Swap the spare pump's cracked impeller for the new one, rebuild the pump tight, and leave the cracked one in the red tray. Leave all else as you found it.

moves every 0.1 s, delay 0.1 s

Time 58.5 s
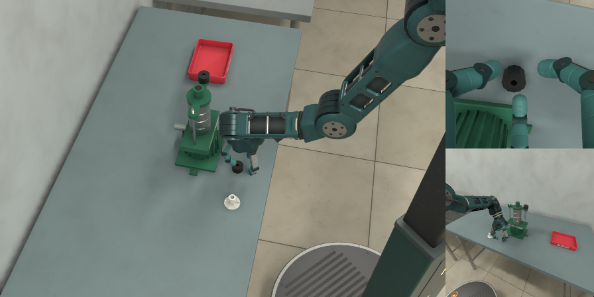C552 R510823492500600500438500422044t500470652i527515652m474515653e557737463

R500499501500551500500t500505499i494496498m507496498
R500500501499551500500t500501500i498499500m502499500
R500499501499551500500t500505498i493496497m508496497
R500499501500552500500t500499501i501501501m498501501
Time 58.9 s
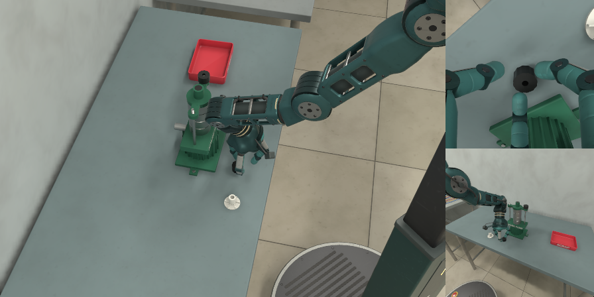C552 R510823492500600500401500487036t500473652i523513652m478513652e545730471

R500500500500551500500
R500500500500551500500
R500500500499551500500
R501500500499552500500
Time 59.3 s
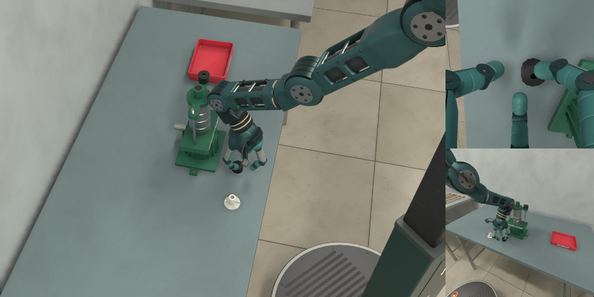C552 R510823493500600501427500568038t500472653i524514652m477514653e546728479

R500500501500552500500
R501500500500551500500
R501500500500551501500
R501500500500551501500
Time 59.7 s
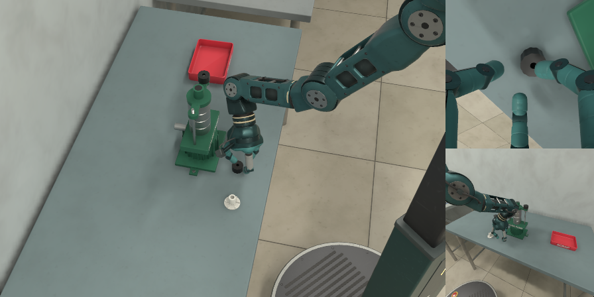C552 R510823493500600500486500599039t500472653i524514652m476514653e555733478

R500500500500551500500
R500500499500550500500
R501500499500544500500
R501499500500535501500
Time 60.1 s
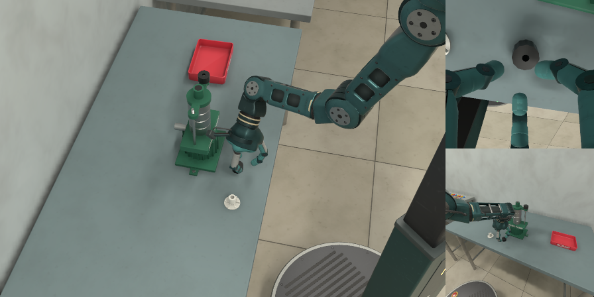C552 R510823493500600500565500576039t500472653i524514652m476514653e572741468

R500492500500522501500
R500482500500512500500
R500467500501510500500
R501454500500513500500
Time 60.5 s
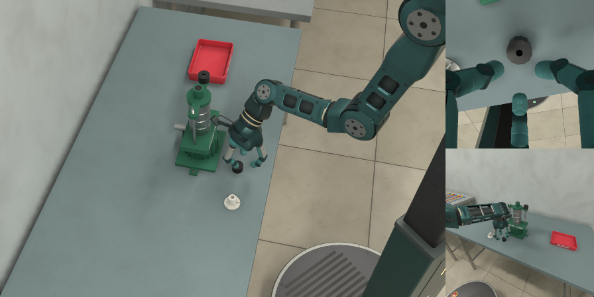C552 R510819493500600500584501554039t500472653i524514652m476514653e576742465

R500447500500515500500
R500444500500516499500
R499444501500516499500
R496445505500516499500
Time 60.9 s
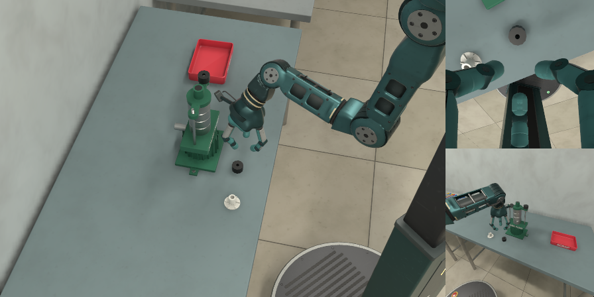C552 R510794493499600500595501532039t500472653i524514652m476514653e581743461

R490449513500517499500
R483453521500517499500
R477459528500517500500
R473465533500517500500
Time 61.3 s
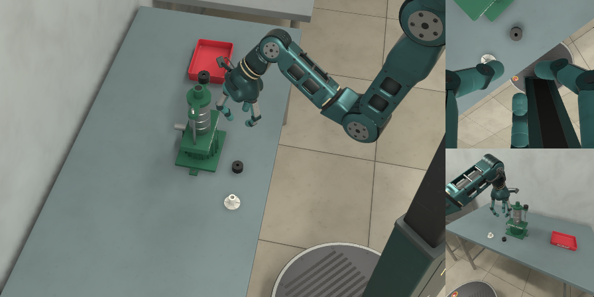C552 R506774498500600500600500510039t500472653i524514652m476514653e575742465

R470474538500517500500
R468483541500517500500
R468494542500516500500
R469502540500515500500
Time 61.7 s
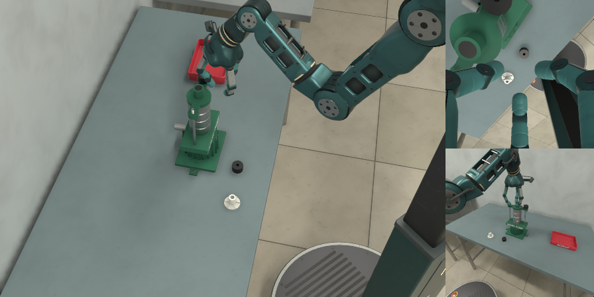C552 R494763513500600500599500484039t500472653i524514652m476514653e559735477

R476505530501511500500
R485505519501507500500
R493503508
R499501502501501501500
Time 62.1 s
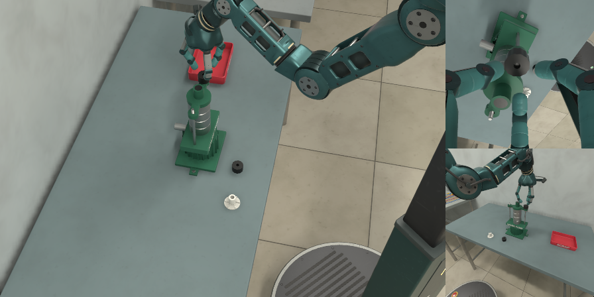C552 R483764527501600499594499467039t500472653i524514652m476514653e549727485

hold
R500500500
hold
hold
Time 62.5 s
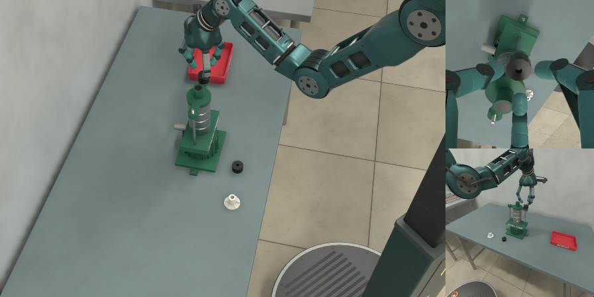C552 R483764528500600500594500466039t500472653i524514652m476514653e549728485

R500504500
R500508499
R500512499
R500515499
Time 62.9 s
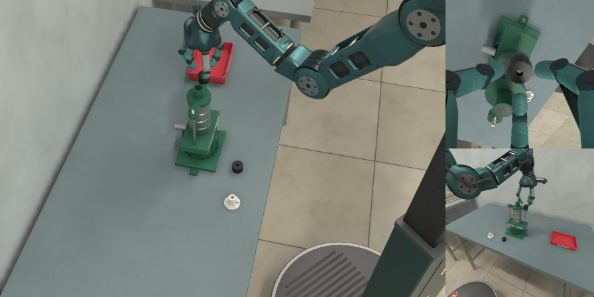C552 R482766527500600500594500466039t500472653i524514652m476514653e550728484

R500513500
R500509500
hold
hold
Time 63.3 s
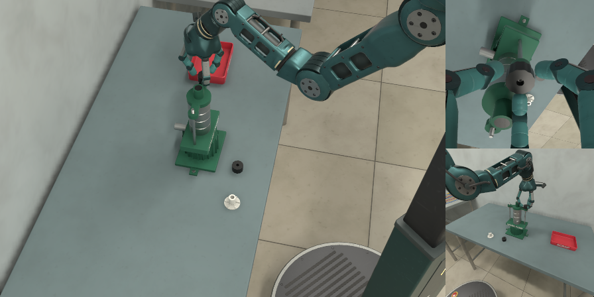C552 R482771527500600500594500466039t500472653i524514652m476514653e551729483

R500500500t500503500i498499500m503498500
Rt500509500i493496500m505497500
Ri491495500
Ri495497500m505497500
